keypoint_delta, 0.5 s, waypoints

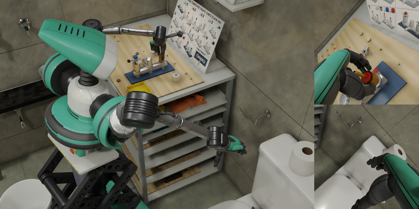R 233 1112 929, 0 100 0, 78 0 63, 96, tips 15 -12 123, 21 106 124, 4 106 125, -13 107 122, -28 104 102. L -15 1112 1640, 3 100 0, 19 -1 -98, 33, tips 15 -22 124, 24 -70 126, 6 -70 125, -10 -41 62, -22 -40 55. Base. Camera 2045, -2 67 75, 100 4 0

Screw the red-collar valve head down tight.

R500499500500501499500501499 L501500499506501509485501492t501497500i500501500m500500500r500500501l501501503 B500500500
